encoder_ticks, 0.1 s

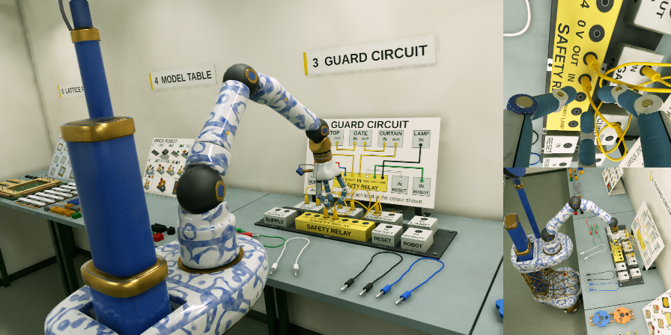R joints -16 43 -25 92 21 40 -1, 610 -22 855, 16 -5 -99, 95 -27 17, 30, tips 0 -23 147, 20 12 147, -20 12 147. Torso joints 499. Base. Camera -553 -697 1322, 73 64 -24, 63 -77 -12
1865,2533,1769,3095,2292,2507,2042,30,0,-23,147,20,12,147,-20,12,147,499,0,0,2048

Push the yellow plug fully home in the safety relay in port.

1861,2550,1761,3092,2316,2497,2025,30,0,-22,147,20,12,147,-20,12,147,499,0,0,2048
